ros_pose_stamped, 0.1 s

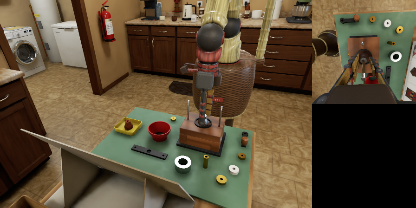R 630 -11 978, -1 0 -100, 100 -4 -1, 35. Camera 1267 78 1399, -79 -35 -51, -38 93 -5
pose: {position: {x: 0.6299, y: -0.0113, z: 0.9776}, orientation: {x: -0.721, y: -0.693, z: 0.002, w: 0.001}}
gripper: {position: 0.0347}

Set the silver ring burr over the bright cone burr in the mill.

pose: {position: {x: 0.6294, y: -0.0113, z: 0.9858}, orientation: {x: -0.721, y: -0.693, z: 0.002, w: 0.001}}
